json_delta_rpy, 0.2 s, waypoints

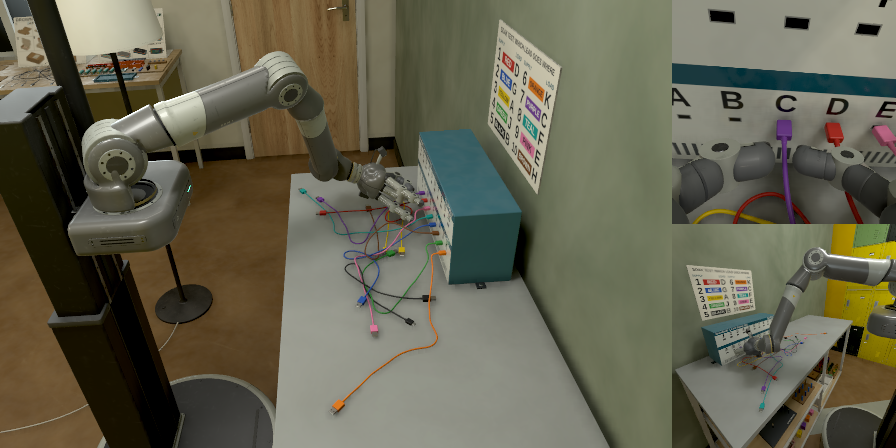R 750 357 74, 92 -4 -39, -3 -100 4, 12, tips 0 -19 158, 30 124 158, 0 16 160, -30 121 160. Base. Camera 510 -1015 893, 0 83 -55, 100 -4 -5

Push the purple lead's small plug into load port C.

{"arm": {"position": {"x": -20.9, "y": -2.2, "z": 1.7}, "rotation": {"roll": 0.2, "pitch": 8.0, "yaw": -0.6}, "grip": 0.09, "thumb": {"thumb_x": 0.0, "thumb_y": -0.5, "thumb_z": 0.3}, "index": {"index_x": 0.0, "index_y": 0.6, "index_z": -0.5}, "middle": {"middle_x": 0.0, "middle_y": 1.2, "middle_z": 0.3}, "ring": {"ring_x": 0.0, "ring_y": 7.3, "ring_z": -6.9}}, "base": {"forward": -0.2, "left": 0.0, "turn_left": 0.0}}
